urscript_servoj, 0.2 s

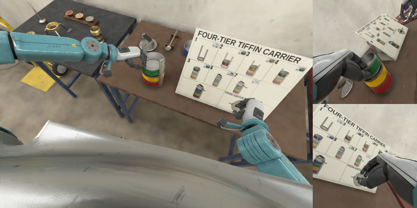R joints -6 40 -34 135 -29 -77 83, 386 -240 132, 41 3 -91, 82 -45 35, 13, tips 15 33 124, 21 61 125, 5 60 125. L joints 75 56 -105 96 -42 6 121, 503 177 130, 16 -34 -93, -66 66 -36, 0, tips 15 -41 124, 22 -53 126, 5 -55 125. Torso joints 384. Base. Camera 104 15 619, 43 10 -90, 23 -97 0
servoj([-0.0970, 0.6906, -0.5969, 2.3634, -0.4994, -1.3431, 1.4403]) # right
rq_move(221) # right
set_thumb([0.015, 0.033, 0.124]) # right
set_index([0.021, 0.061, 0.125]) # right
set_middle([0.005, 0.060, 0.125]) # right
servoj([1.3086, 0.9712, -1.8302, 1.6690, -0.7365, 0.1112, 2.1167]) # left
rq_move(255) # left
set_thumb([0.015, -0.041, 0.124]) # left
set_index([0.022, -0.053, 0.126]) # left
set_middle([0.005, -0.055, 0.125]) # left
set_torso([0.384])
set_base([0.000, 0.000, 0.0000])

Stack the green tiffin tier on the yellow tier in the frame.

servoj([1.2894, 0.9693, -1.8141, 1.6621, -0.7365, 0.1122, 2.1056]) # left
set_thumb([0.019, -0.058, 0.117]) # left
set_index([0.020, -0.041, 0.121]) # left
set_middle([0.005, -0.050, 0.123]) # left
set_base([0.000, 0.000, -0.0004])
